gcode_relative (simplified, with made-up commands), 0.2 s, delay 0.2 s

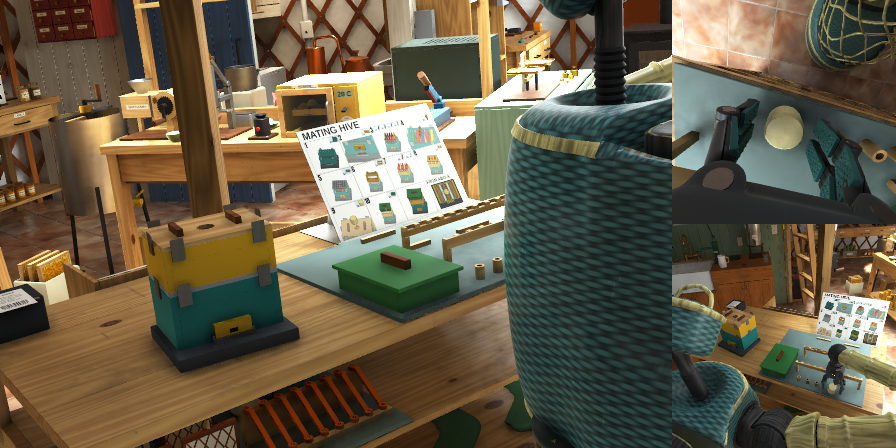R 481 -345 49, 0 0 -100, 4 100 0, 72. Base. Camera -737 1053 654, 78 -56 -28, -60 -79 -10

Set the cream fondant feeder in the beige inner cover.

G91 G1 X0.4 Y-0.3 Z-0.5
